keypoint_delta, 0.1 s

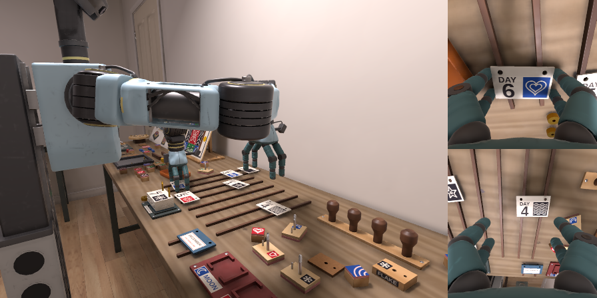R 107 231 746, 0 100 0, 59 0 -81, 94, tips 19 -55 131, 19 55 131, -19 55 131, -19 -55 131. L -183 344 954, 0 100 0, 37 0 -93, 86, tips 19 51 131, 19 -51 131, -19 -51 131, -19 51 131. Base. Camera 357, -1 22 98, 100 4 0

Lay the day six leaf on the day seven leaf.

R500500500497500504503500496t500500500i500500500m500499500r500500500 L500499500494501515506501485t500492501i500511501m500511501r500489501 B500500500
